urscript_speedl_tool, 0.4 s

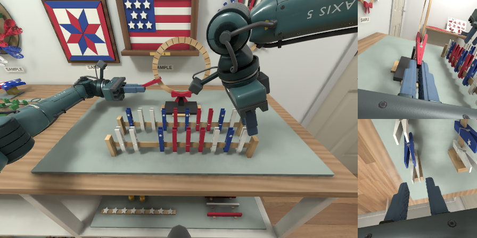R 163 215 267, 40 91 0, 1 0 100, 28. L -138 234 508, 100 0 -1, -1 1 -100, 6. Base. Camera 1186, 0 60 80, 100 0 0

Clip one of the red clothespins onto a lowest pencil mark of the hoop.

speedl(in_tool([0.007, 0.001, 0.018, 0.00, 0.00, 0.00]), a=5) # right
rq_move(191) # right
speedl(in_tool([0.012, 0.000, 0.025, 0.00, 0.00, 0.00]), a=5) # left
rq_move(255) # left
set_base([0.000, 0.000, 0.000])
